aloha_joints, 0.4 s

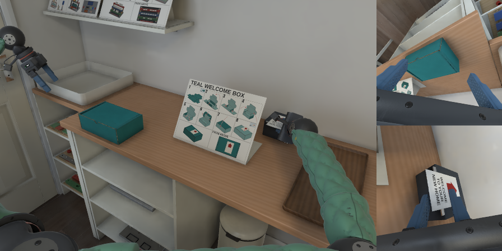R joints 86 60 -87 85 -78 26 -86, 1005 -423 88, 77 47 -44, 53 -7 85, 35. L joints 114 84 -91 119 110 -82 -12, 623 444 226, 28 -37 -89, 77 64 -2, 110. Torso joints 519. Base. Camera -24 -576 661, 75 43 -51, 50 -87 1
[1.988, 1.461, -1.587, 2.072, 1.928, -1.423, -0.216, 1.00, 1.503, 1.055, -1.518, 1.486, -1.369, 0.452, -1.496, 0.32, 0.519, 0.000, 0.000, 0.000]

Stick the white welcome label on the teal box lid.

[1.987, 1.461, -1.587, 2.072, 1.927, -1.423, -0.216, 1.00, 1.500, 1.055, -1.516, 1.485, -1.368, 0.447, -1.502, 0.02, 0.519, 0.000, 0.000, -0.001]
